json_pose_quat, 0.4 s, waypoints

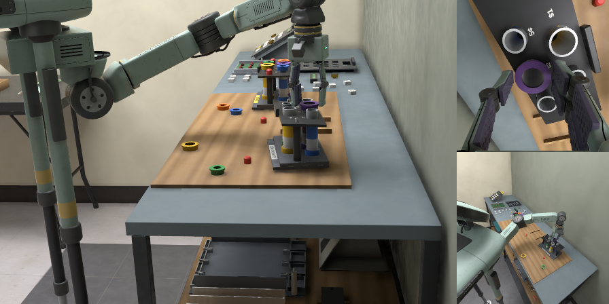R 650 -394 153, 1 -1 -100, -60 80 -1, 50. Base. Camera -180 -1604 502, 43 85 -31, 89 -46 -5
{"arm": {"position": [0.650, -0.394, 0.153], "rotation": [0.004, -0.318, 0.948, -0.004], "gripper": 0.050}, "base": [0.000, 0.000, 0.000]}

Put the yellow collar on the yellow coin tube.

{"arm": {"position": [0.629, -0.373, 0.175], "rotation": [0.002, -0.324, 0.946, -0.001], "gripper": 0.059}}
